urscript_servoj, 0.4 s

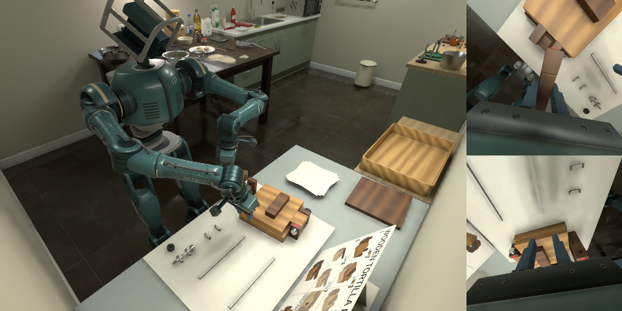R joints 88 15 -98 51 111 -73 -61, 604 -63 138, -2 33 -94, -100 -5 0, 32. L joints 79 18 -77 94 -101 100 108, 449 25 169, 1 0 -100, 57 -82 1, 24. Torso joints 467. Base. Camera 988 -548 824, -54 60 -59, 74 67 1
servoj([1.5441, 0.2603, -1.7093, 0.8858, 1.9441, -1.2668, -1.0604]) # right
rq_move(181) # right
servoj([1.3752, 0.3073, -1.3435, 1.6339, -1.7571, 1.7418, 1.8888]) # left
rq_move(199) # left
set_torso([0.467])
set_base([0.000, 0.000, 0.0000])

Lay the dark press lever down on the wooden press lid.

servoj([1.4025, 0.3162, -1.3441, 1.6057, -1.7262, 1.7381, 1.5465]) # left
rq_move(255) # left
